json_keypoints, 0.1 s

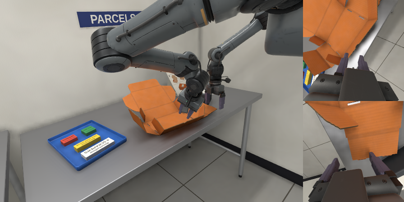R 493 -202 62, 0 0 -100, 100 -4 0, 94. L 407 98 132, 51 -14 -85, -82 -38 -42, 32. Base. Camera -153 585 490, 81 -46 -36, -52 -85 -9
{"right": {"points": [492.8, -201.3, 182.5, 436.3, -199.7, 62.3, 550.2, -204.0, 62.7]}, "left": {"points": [346.0, 114.6, 234.2, 385.3, 87.8, 121.0, 428.2, 107.9, 143.2]}, "base": [0.0, 0.0, 0.000]}

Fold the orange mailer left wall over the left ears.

{"right": {"points": [492.6, -201.8, 182.5, 436.1, -200.2, 62.3, 550.0, -204.5, 62.8]}, "left": {"points": [338.6, 68.7, 206.1, 388.5, 58.8, 94.3, 430.6, 64.8, 124.9]}, "base": [-0.1, -0.1, 0.000]}
